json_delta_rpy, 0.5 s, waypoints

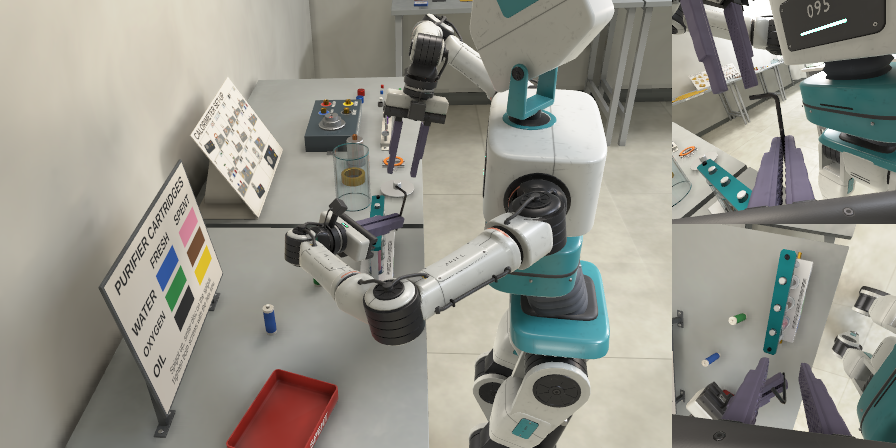R 324 -26 298, 17 21 -96, -96 -19 -21, 40. L 327 55 214, -59 -78 -22, -78 62 -11, 5. Base. Camera 136 1225 995, 22 -80 -55, -97 -23 -6

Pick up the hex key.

{"right": {"position": {"x": -19.8, "y": 55.8, "z": 8.6}, "rotation": {"roll": -15.1, "pitch": -4.1, "yaw": 38.3}}, "left": {"position": {"x": -0.1, "y": 0.0, "z": 0.1}, "rotation": {"roll": 0.0, "pitch": 0.0, "yaw": 0.1}, "grip": 0.00}, "base": {"forward": -0.1, "left": 0.0, "turn_left": 0.0}}
